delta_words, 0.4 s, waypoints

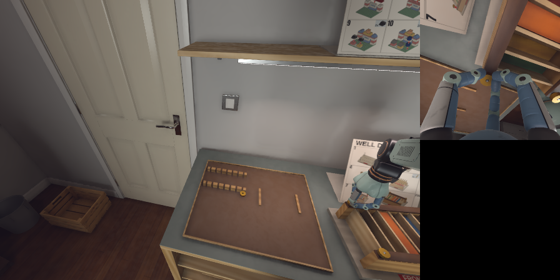R 559 585 373, 0 100 -1, -29 -1 -96, 12, tips 0 -17 144, 8 8 143, 0 13 139. Base. Camera 1574, 0 60 80, 100 0 0

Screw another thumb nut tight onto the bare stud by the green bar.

R left 5 up 3 away 4 ccw 5 tipleft 1 open 1t500498500i502502500m498502500 B500500500
